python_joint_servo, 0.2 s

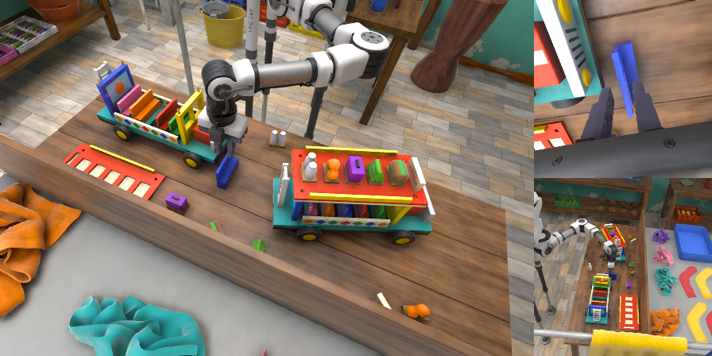R joints -51 92 88 107 87 91 126, 722 -21 105, 0 0 -100, 4 100 0, 24. Torso joints 625. Base. Camera 1186 201 721, -56 -12 -82, -30 95 6
arm.servo_j([-0.892, 1.612, 1.542, 1.872, 1.521, 1.588, 2.204])
arm.gripper.move(0.024)
torso.move(0.625)
base.move(0.000, 0.000, 0.000)

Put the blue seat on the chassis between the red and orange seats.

arm.servo_j([-0.881, 1.601, 1.559, 1.856, 1.537, 1.576, 2.210])
